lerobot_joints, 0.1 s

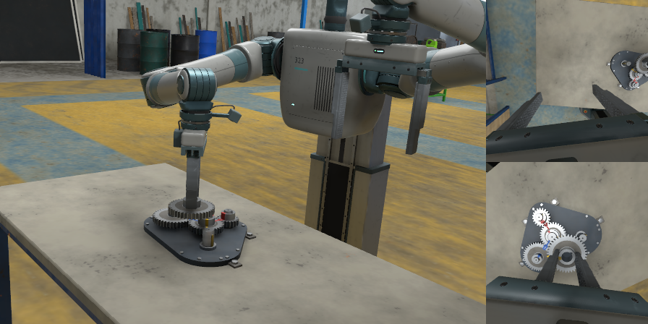R joints 79 4 -75 75 -105 101 116, 649 65 968, 0 0 -100, 73 68 0, 40. L joints 112 60 -93 88 -79 106 -144, 598 464 1182, 0 -1 -100, 11 -99 1, 128. Torso joints 736. Camera 1453 926 1379, -72 -64 -26, -68 73 7
{"right_j1.pos": 78.5, "right_j2.pos": 3.6, "right_j3.pos": -74.5, "right_j4.pos": 75.1, "right_j5.pos": -105.2, "right_j6.pos": 100.9, "right_j7.pos": 115.5, "right_grip.pos": 31, "left_j1.pos": 112.2, "left_j2.pos": 59.8, "left_j3.pos": -92.8, "left_j4.pos": 88.2, "left_j5.pos": -79.1, "left_j6.pos": 106.4, "left_j7.pos": -144.2, "left_grip.pos": 100, "t1.pos": 736.0}

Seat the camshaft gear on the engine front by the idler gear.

{"right_j1.pos": 78.6, "right_j2.pos": -3.2, "right_j3.pos": -74.6, "right_j4.pos": 68.0, "right_j5.pos": -107.0, "right_j6.pos": 99.7, "right_j7.pos": 125.6, "right_grip.pos": 23, "left_j1.pos": 112.3, "left_j2.pos": 59.8, "left_j3.pos": -92.7, "left_j4.pos": 88.4, "left_j5.pos": -79.0, "left_j6.pos": 106.4, "left_j7.pos": -144.0, "left_grip.pos": 100, "t1.pos": 736.3}
